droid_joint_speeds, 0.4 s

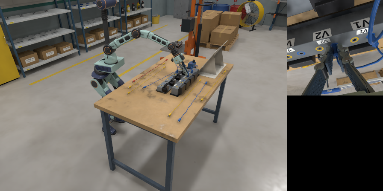R joints -5 54 -6 56 -6 34 17, 844 -9 101, 58 -11 -81, 18 98 0, 13. Torso joints 280. Base. Camera 1184 -1739 944, -35 77 -53, 92 40 -2

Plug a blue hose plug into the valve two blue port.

[0.00, 0.00, 0.00, 0.00, 0.00, -0.01, 0.01, 0.77, 0.000, 0.000, 0.000, 0.000]
